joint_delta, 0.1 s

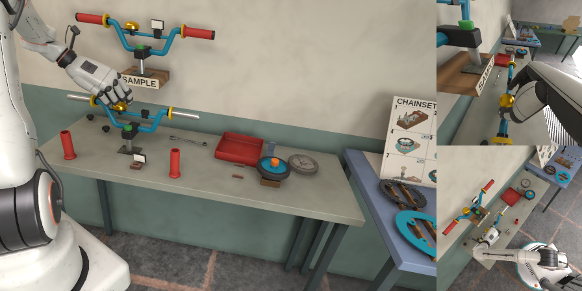R joints -56 24 93 -76 93 132, 553 367 990, 49 10 -87, 24 -97 3, 37, tips 21 26 177, 21 106 178, 9 62 106, -14 57 94, -31 56 85. Torso joints 463. Base. Camera -29 -403 1377, 74 42 -52, 54 -83 10

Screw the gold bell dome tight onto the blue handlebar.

R500503503501493508499t499501500i499500500m500500500r500500500l500500500 B500500500
